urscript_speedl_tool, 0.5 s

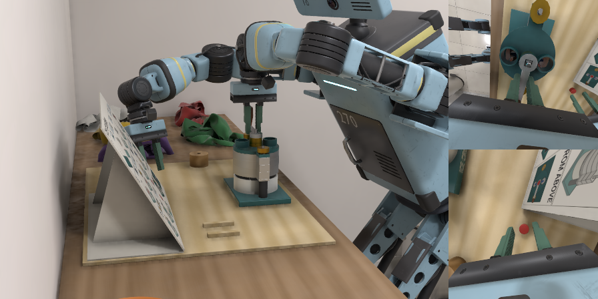R -194 478 1661, 22 94 -26, -75 0 -66, 38. L 70 366 1621, 0 100 1, -99 0 -17, 15. Base. Camera 536, 0 25 97, 100 1 0

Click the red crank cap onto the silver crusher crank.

speedl(in_tool([-0.020, -0.003, 0.058, 0.00, 0.00, 0.00]), a=5) # right
rq_move(167) # right
speedl(in_tool([0.000, 0.000, -0.001, 0.00, 0.01, 0.00]), a=5) # left
rq_move(197) # left
set_base([0.000, 0.000, 0.000])
